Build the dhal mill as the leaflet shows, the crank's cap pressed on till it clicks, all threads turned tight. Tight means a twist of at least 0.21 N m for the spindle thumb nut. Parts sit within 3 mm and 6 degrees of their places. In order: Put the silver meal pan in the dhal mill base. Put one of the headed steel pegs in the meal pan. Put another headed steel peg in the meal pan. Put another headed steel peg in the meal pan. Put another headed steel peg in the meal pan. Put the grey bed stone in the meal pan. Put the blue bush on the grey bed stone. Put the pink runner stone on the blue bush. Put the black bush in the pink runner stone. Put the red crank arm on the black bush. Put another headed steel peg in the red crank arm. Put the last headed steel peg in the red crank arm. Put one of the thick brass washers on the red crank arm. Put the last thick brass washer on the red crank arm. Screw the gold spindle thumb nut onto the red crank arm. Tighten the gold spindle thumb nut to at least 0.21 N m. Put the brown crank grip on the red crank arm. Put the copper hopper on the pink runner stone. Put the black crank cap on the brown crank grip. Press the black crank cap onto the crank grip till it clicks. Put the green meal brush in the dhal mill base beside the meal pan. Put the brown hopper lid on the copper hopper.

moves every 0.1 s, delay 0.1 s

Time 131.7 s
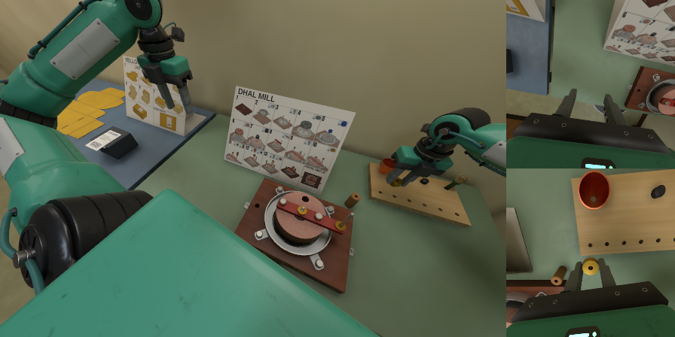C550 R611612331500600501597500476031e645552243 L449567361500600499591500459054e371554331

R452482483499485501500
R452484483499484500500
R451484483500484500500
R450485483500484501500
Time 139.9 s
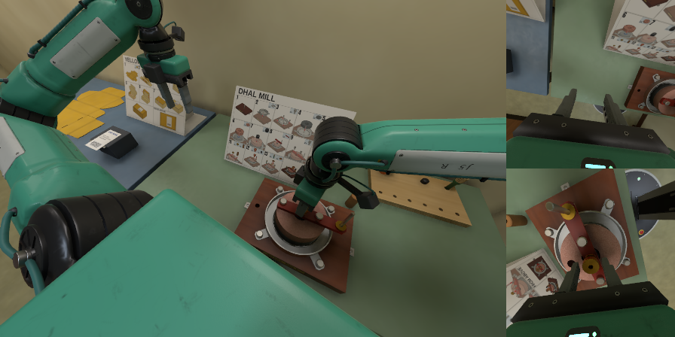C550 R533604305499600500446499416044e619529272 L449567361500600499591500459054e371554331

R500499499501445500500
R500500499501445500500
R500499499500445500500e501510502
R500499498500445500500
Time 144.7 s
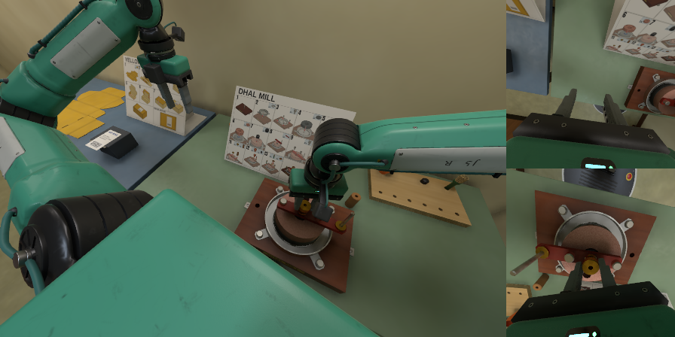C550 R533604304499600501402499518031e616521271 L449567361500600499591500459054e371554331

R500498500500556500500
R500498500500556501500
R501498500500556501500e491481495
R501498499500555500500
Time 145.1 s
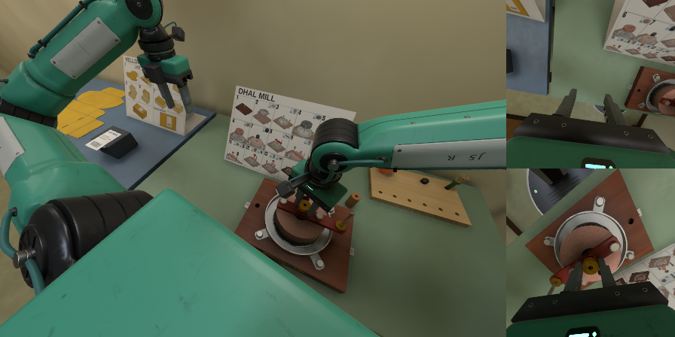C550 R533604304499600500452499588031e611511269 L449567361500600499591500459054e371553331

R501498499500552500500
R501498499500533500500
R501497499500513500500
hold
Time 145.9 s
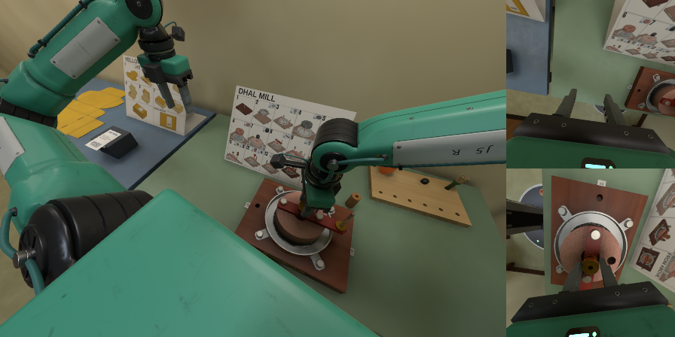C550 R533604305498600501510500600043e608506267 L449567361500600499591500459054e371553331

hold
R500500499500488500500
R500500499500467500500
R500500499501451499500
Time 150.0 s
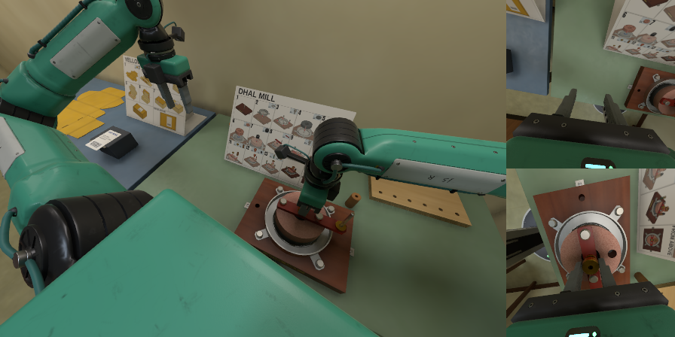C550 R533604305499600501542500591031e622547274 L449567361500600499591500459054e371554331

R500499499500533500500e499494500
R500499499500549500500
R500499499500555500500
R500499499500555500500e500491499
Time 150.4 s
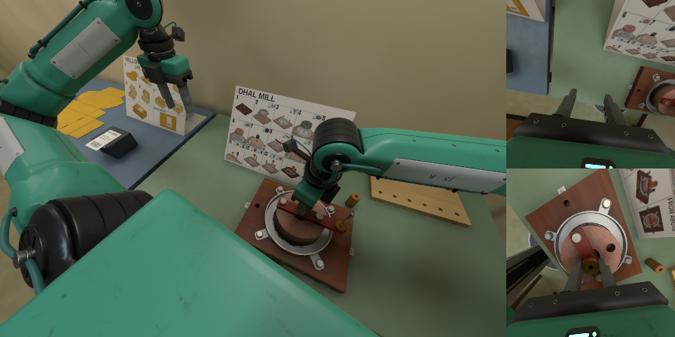C550 R533604305499600501574500567031e622545274 L449567361500600499591500459054e371554331

R500499499499555501500
R500499499499555501500
R500499499500555501500e498491499
R500499499500555500500
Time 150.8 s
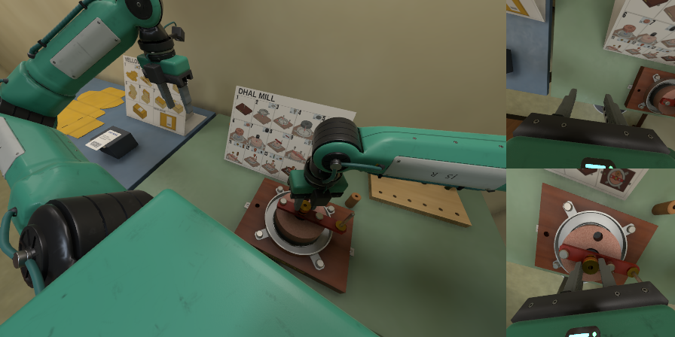C550 R533604305499600500600501494031e621542274 L449567361500600499591500459054e371554331

R500499499500555500500
R500499499500556501500
R500498499500556501500e498489498
R500498499500555500500
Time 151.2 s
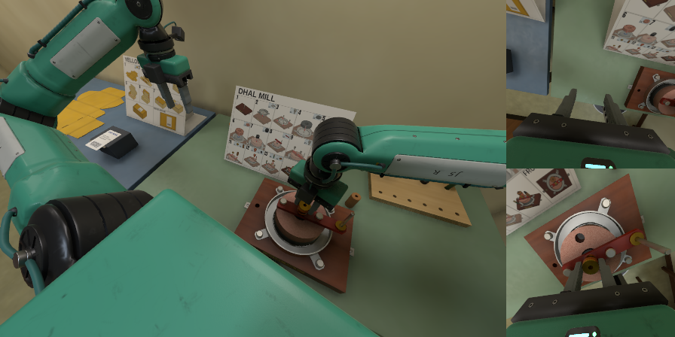C550 R533604305499600500566501425031e621538273 L449567361500600499591500459054e371554331

R500498499500555500500
R500498499500556500500
R500498499500555500500e498487498
R500498499500555500500
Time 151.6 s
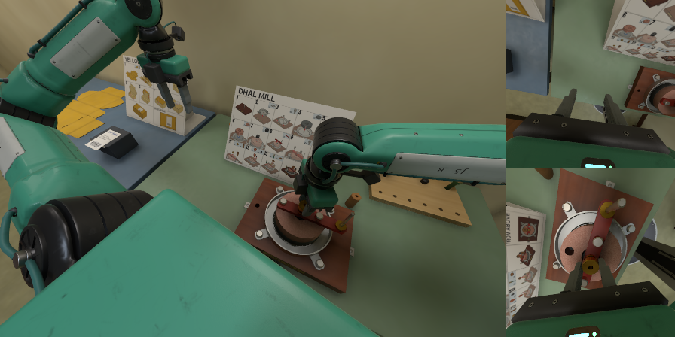C550 R533604305499600500493500400031e620533273 L449567361500600499591500459054e371553331

R500498499500555500500
R500498499500556501500e496487498
R500498499500556501500
R500498499500556501500
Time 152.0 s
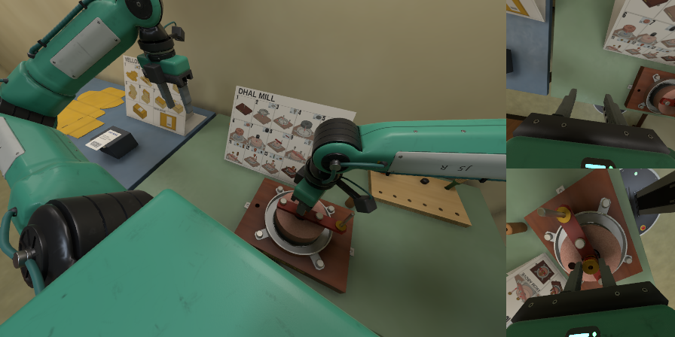C550 R533604304499600501418499443031e618526272 L449567361500600499591500459054e371554331

R500498500500555500500e494486498
R500498500500555501500
R500498500500555501500
R500498500500556501500e493483497
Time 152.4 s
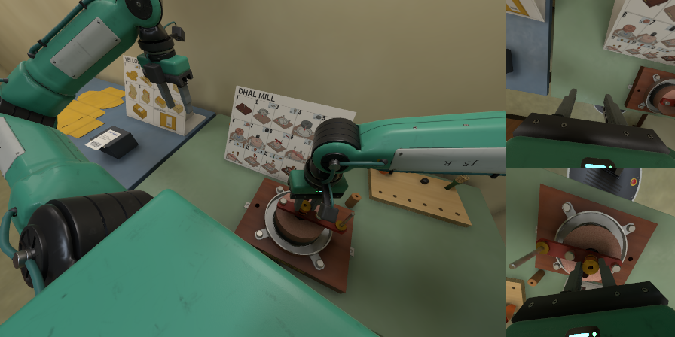C550 R533604304499600501400499508031e616522271 L449567361500600499591500459054e371553331

R500498500500556500500
R500498500500556500500
R500498500500555500500
R501497499500555500500e489480496
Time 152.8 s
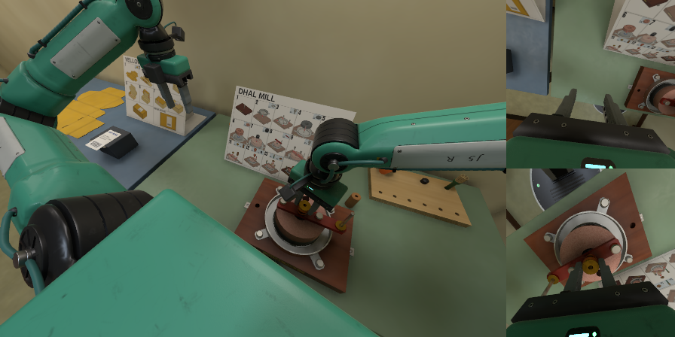C550 R533604305499600500436499577031e613515270 L449567361500600499591500459054e371553331

R501497499500556500500
R501497499500544500500
R501497499500522500500
R501497499500506500500
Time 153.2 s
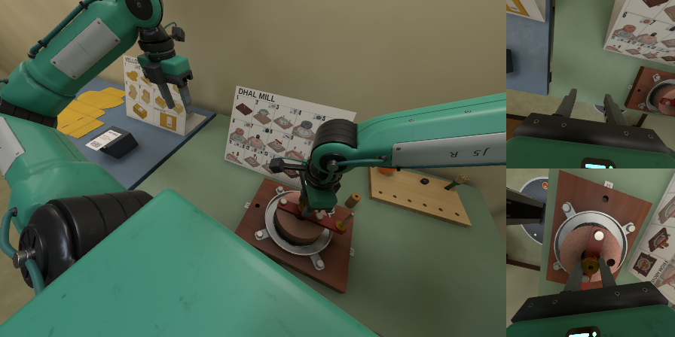C550 R533604304499600501508499600031e609507268 L449567361500600499591500459054e371554331

hold
hold
R501497499500500500512
hold
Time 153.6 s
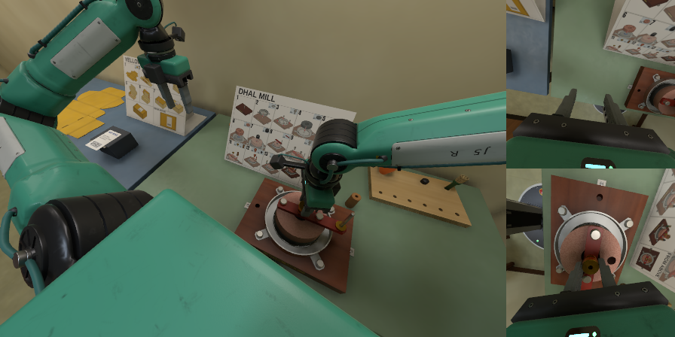C550 R533604304499600501510499600031e608507268 L449567361500600499591500459054e371553331

hold
hold
R500500499500488500500
R500500499500467500500
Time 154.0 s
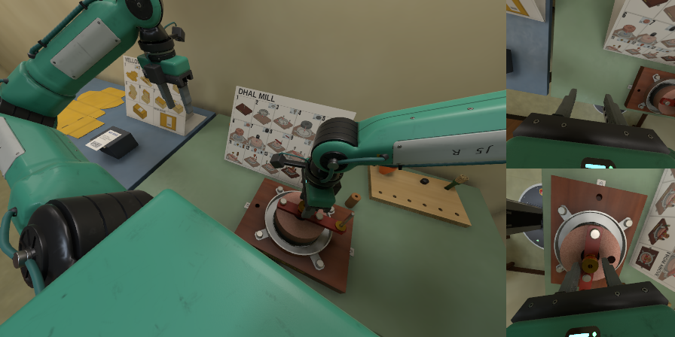C550 R533604305499600501504499600043e609507268 L449567361500600499591500459054e371554331

R500500498500451500500
R500500498500445500500
R500499499501445500500
R500499499501445500500e508516503
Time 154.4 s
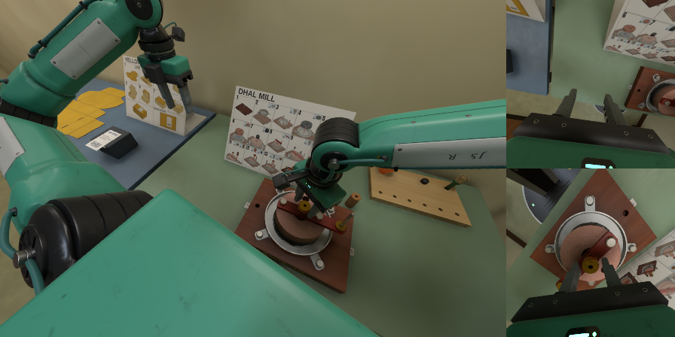C550 R533604305499600500444499583043e612514269 L449567361500600499591500459054e371554331

R500500498501445500500
R500500498501445500500
R501499499500445500500
R501499499500445499500
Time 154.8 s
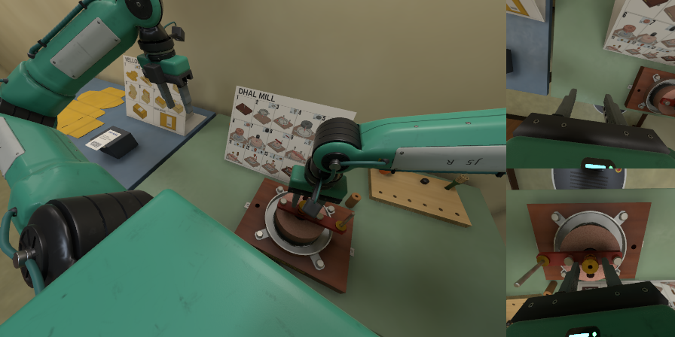C550 R533604305498600500400498508043e617522271 L449567361500600499591500459054e371553331

R500499499501445500500
R500499498501445500500e504513502
R500500498501445500500
R500500499501445500500
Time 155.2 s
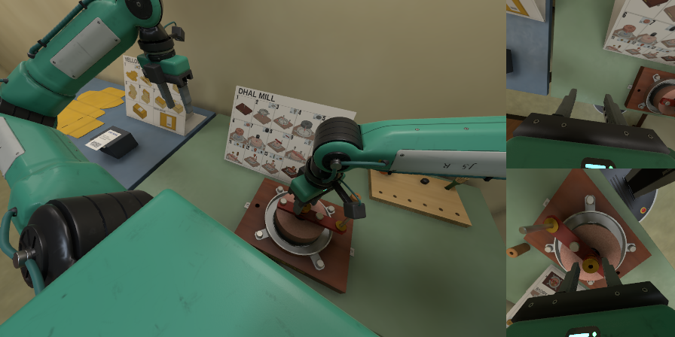C550 R533604305499600501424500435043e619528272 L449567361500600499591500459054e371553331

R500500499500445500500
R500499499500444500500e501511503
R500499499500445500500
R500499499501445500500
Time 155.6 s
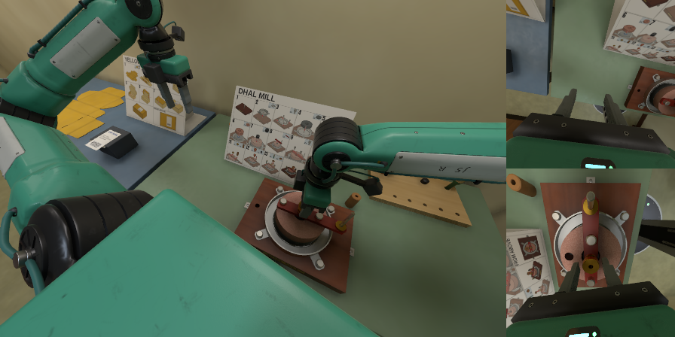C550 R533604305498600500483500401043e620532272 L449567361500600499591500459054e371554331

R501499498501445500500
R501500498501445500500
R500499499501445499500e501508502
R500499499500445499500
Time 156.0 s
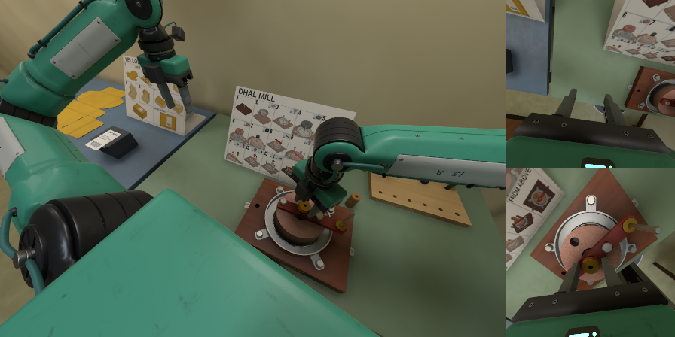C550 R533604305498600501566502425043e621538273 L449567361500600499591500459054e371554331

R500499498500445499500
R500500498500445500500
R500500499500445500500e502508501
R501499499501445500500
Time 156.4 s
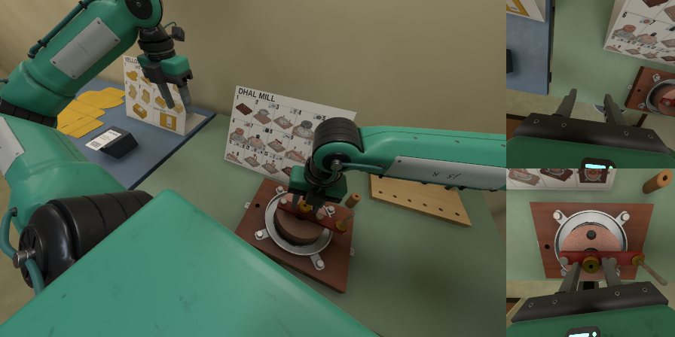C550 R533604304499600500599501484043e621541274 L449567361500600499591500459054e371554331

R500499499501445500500
R500500498500445500500
R500500499500444500500
R500499499501445500500e500506501
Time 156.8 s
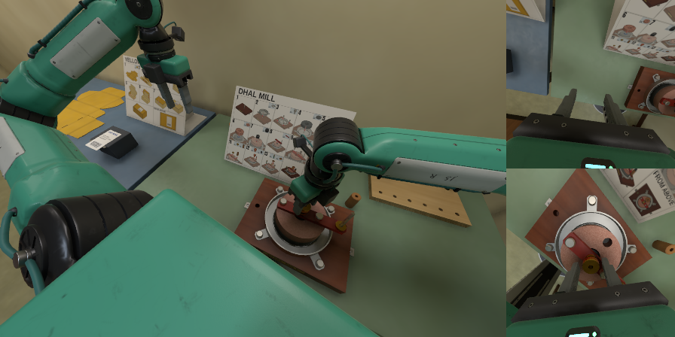C550 R533604305498600500574501567043e622546274 L449567361500600499591500459054e371554331

R500499499501457500500
R500499498500477499500
hold
hold
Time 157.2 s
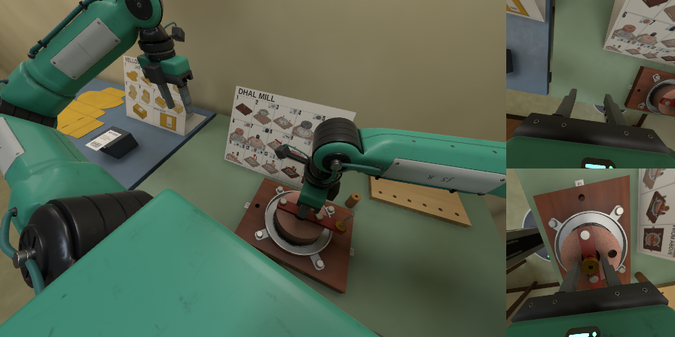C550 R533604304499600500542500591043e622547274 L449567361500600499591500459054e371554331

R501499499
R501499499501500500460
R501499499501500500460
R500499498500500500460
R500499499500501500490
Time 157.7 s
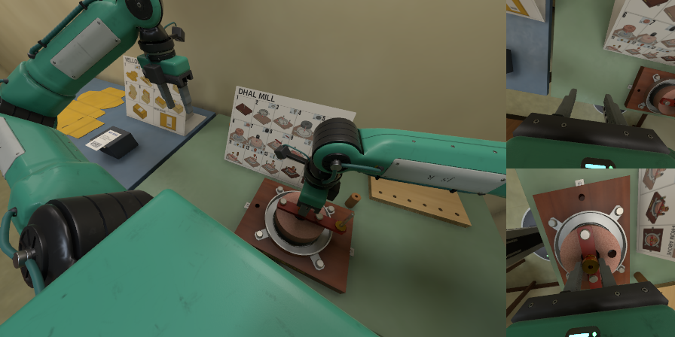C550 R533604305499600501542500591031e622547274 L449567361500600499591500459054e371554331

R500499499500512500490
R500499499500533501490
R500499499500549501500
R500499499500555501500e499492499
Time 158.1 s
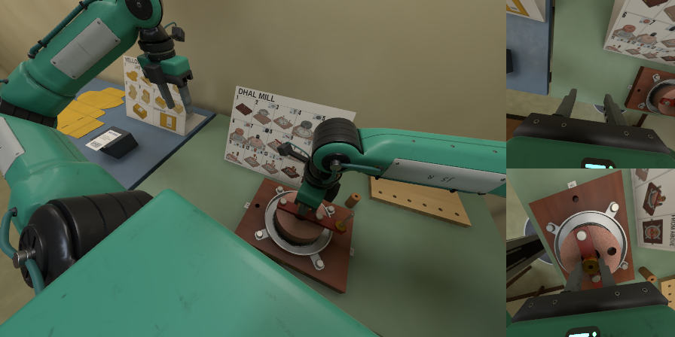C550 R533604305499600501560500580031e622546274 L449567361500600499591500459054e371554331

R500499499500555500500
R500499499500555501500
R500499499500555501500
R500499499499555501500e498491499
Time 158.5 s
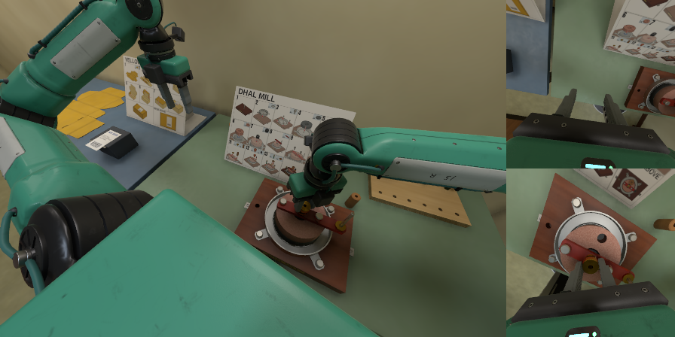C550 R533604305499600501600501504031e621542274 L449567361500600499591500459054e371554331

R500499499500556501500
R500499499500556501500
R500499499500555501500
R500499499500555501500e497490499
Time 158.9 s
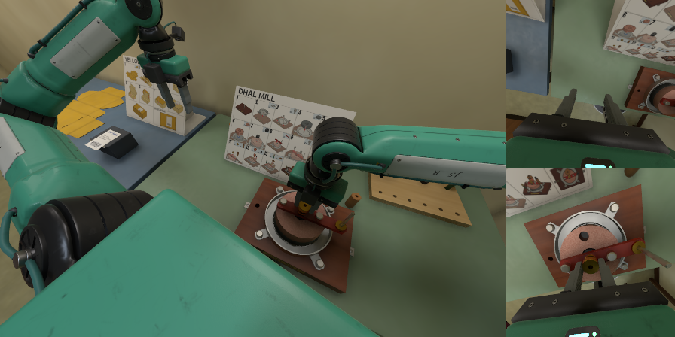C550 R533604305499600500580501439031e621539273 L449567361500600499591500459054e371553331

R500499499500555500500
R500499499500555500500
R500499499500555500500
R500499499500555500500e498487498
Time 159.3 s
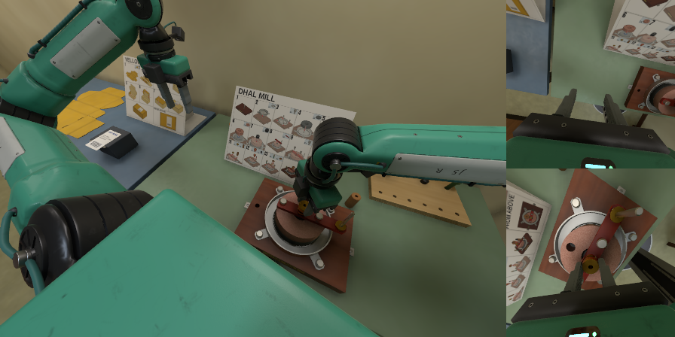C550 R533604305499600500512500401031e620535273 L449567361500600499591500459054e371554331

R500498499500555501500
R500498499500555501500
R500498499500555500500
R500498499500555500500e495486499
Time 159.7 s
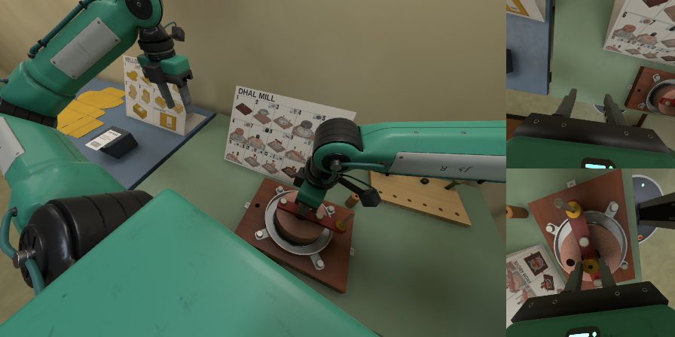C550 R533604304499600501438500421031e619530272 L449567361500600499591500459054e371554331

R500498499500555500500
R500498499500556501500e494484497
R500498499500555501500
R500498499500555501500
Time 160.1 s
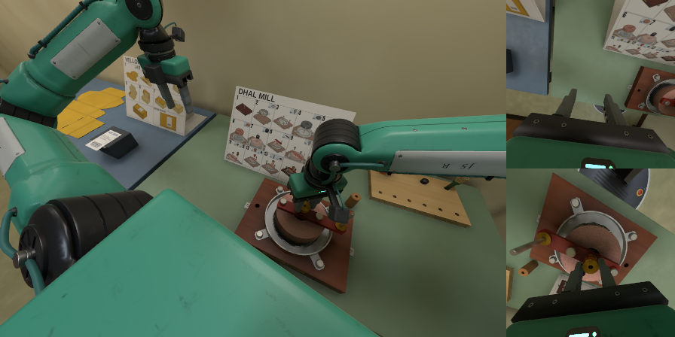C550 R533604304499600501400499499031e616522271 L449567361500600499591500459054e371554331

R500498499500555501500
R500498499500556501500e493483497
R500498499500555501500
R500498499500555501500
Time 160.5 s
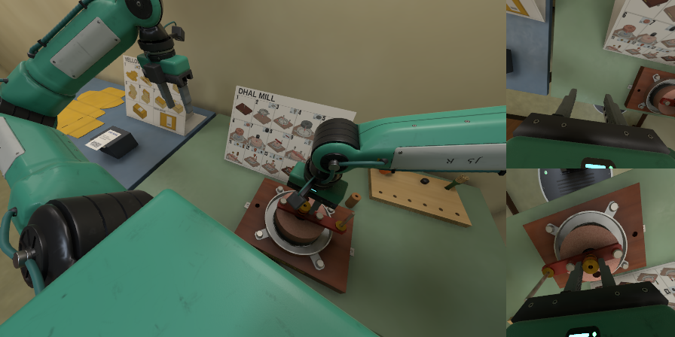C550 R533604304499600501422499563031e614517270 L449567361500600499591500459054e371553331

R500498499500555501500
R500498499500555501500e489480495
R501498499500543500500
R501498499500523500500
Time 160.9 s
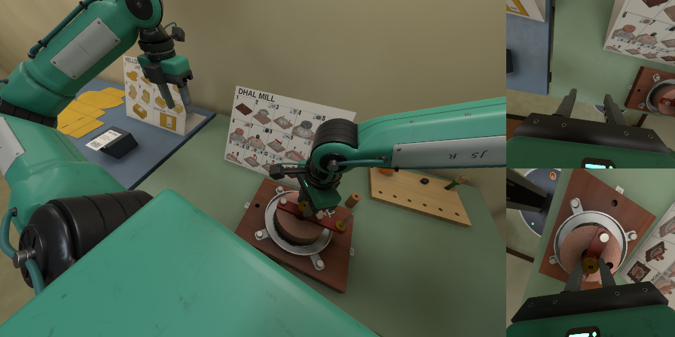C550 R533604304499600501498499600031e609508268 L449567361500600499591500459054e371554331

hold
hold
hold
R500497499500499500513
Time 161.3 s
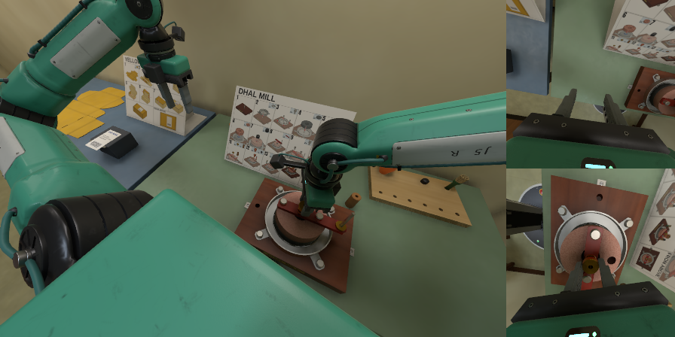C550 R533604304499600501510500599031e609507268 L449567361500600499591500459054e371553331

hold
hold
R501500499500500500500
R501500499500489500500
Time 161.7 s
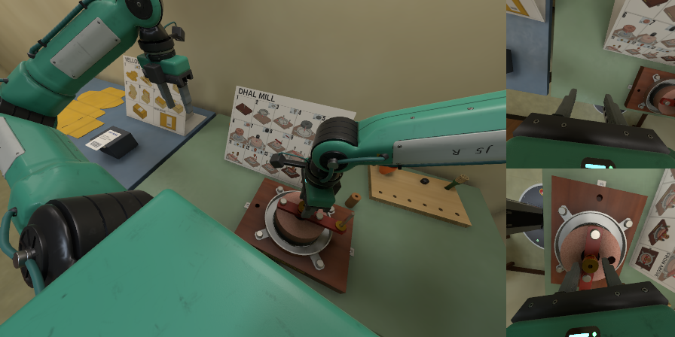C550 R533604305499600501509500600044e609507268 L449567361500600499591500459054e371553331

R500500498500468500500
R500499498500452500500
R500500498501446500500
R501500499501446500500
